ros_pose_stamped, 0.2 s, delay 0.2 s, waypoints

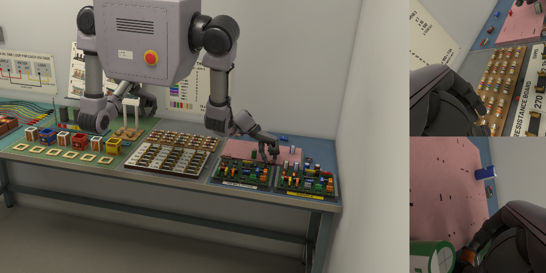R 430 -359 17, -47 -34 -82, 59 -81 1, 10, tips 15 28 125, 22 63 127, 5 43 75, -11 40 66, -27 38 59. L 371 215 157, 0 0 -100, -82 57 0, 13, tips 15 -33 124, 22 -61 125, 5 -61 125, -11 -40 66, -27 -37 59. Base. Camera -1128 -604 844, 85 31 -42, 35 -94 3
right_pose: {position: {x: 0.4298, y: -0.3587, z: 0.0173}, orientation: {x: 0.906, y: 0.294, z: -0.288, w: 0.097}}
right_gripper: {position: 0.0104}
right_thumb: {thumb_x: 0.0148, thumb_y: 0.0276, thumb_z: 0.1249}
right_index: {index_x: 0.0218, index_y: 0.0628, index_z: 0.1266}
right_middle: {middle_x: 0.0050, middle_y: 0.0433, middle_z: 0.0748}
right_ring: {ring_x: -0.0113, ring_y: 0.0400, ring_z: 0.0665}
right_little: {little_x: -0.0271, little_y: 0.0379, little_z: 0.0592}
left_pose: {position: {x: 0.3708, y: 0.2146, z: 0.1572}, orientation: {x: -0.462, y: 0.887, z: 0.001, w: 0.001}}
left_gripper: {position: 0.0129}
left_thumb: {thumb_x: 0.0151, thumb_y: -0.0330, thumb_z: 0.1243}
left_index: {index_x: 0.0217, index_y: -0.0611, index_z: 0.1250}
left_middle: {middle_x: 0.0050, middle_y: -0.0607, middle_z: 0.1253}
left_ring: {ring_x: -0.0113, ring_y: -0.0402, ring_z: 0.0661}
left_little: {little_x: -0.0270, little_y: -0.0374, little_z: 0.0592}
base: {forward: 0.0000, left: 0.0000, turn_left: 0.000}

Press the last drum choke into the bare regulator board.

right_pose: {position: {x: 0.4294, y: -0.3587, z: 0.0174}, orientation: {x: 0.906, y: 0.294, z: -0.288, w: 0.097}}
right_gripper: {position: 0.0000}
right_thumb: {thumb_x: 0.0158, thumb_y: 0.0415, thumb_z: 0.1206}
right_index: {index_x: 0.0208, index_y: 0.0493, index_z: 0.1210}
right_middle: {middle_x: 0.0050, middle_y: 0.0434, middle_z: 0.0706}
right_ring: {ring_x: -0.0113, ring_y: 0.0401, ring_z: 0.0623}
right_little: {little_x: -0.0271, little_y: 0.0379, little_z: 0.0562}
left_pose: {position: {x: 0.3711, y: 0.2146, z: 0.1574}, orientation: {x: -0.462, y: 0.887, z: 0.002, w: 0.002}}
left_thumb: {thumb_x: 0.0149, thumb_y: -0.0323, thumb_z: 0.1245}
left_index: {index_x: 0.0216, index_y: -0.0620, index_z: 0.1248}
left_middle: {middle_x: 0.0050, middle_y: -0.0611, middle_z: 0.1253}
left_ring: {ring_x: -0.0115, ring_y: -0.0400, ring_z: 0.0650}
left_little: {little_x: -0.0274, little_y: -0.0372, little_z: 0.0584}
base: {forward: -0.0001, left: -0.0002, turn_left: 0.000}
